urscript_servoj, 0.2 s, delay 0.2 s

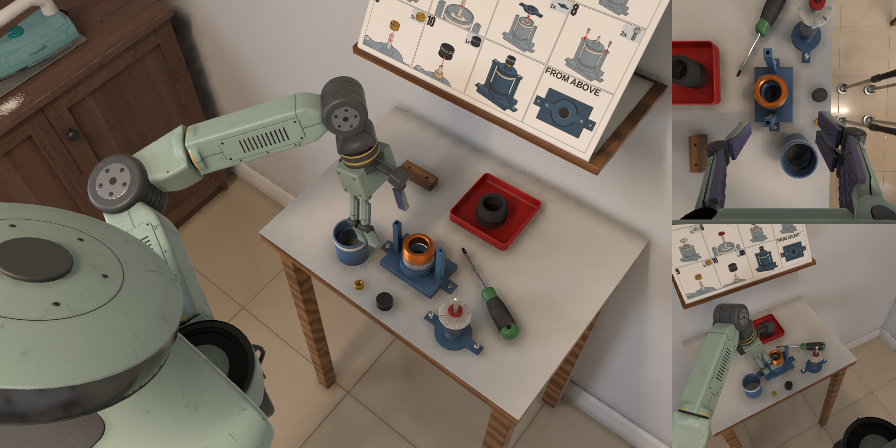R joints -75 100 74 113 62 90 48, 640 56 130, 1 -27 -96, -100 0 -1, 81. Torso joints 597. Base. Camera 140 -396 1064, 38 45 -81, 66 -74 -10
servoj([-1.3039, 1.7536, 1.2844, 1.9722, 1.0833, 1.5653, 0.8291])
rq_move(82)
set_torso([0.597])
set_base([0.000, 0.000, 0.0000])

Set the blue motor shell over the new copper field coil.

servoj([-1.3835, 1.8233, 1.3588, 2.0794, 1.2375, 1.6140, 0.8357])
set_base([0.000, 0.000, -0.0001])
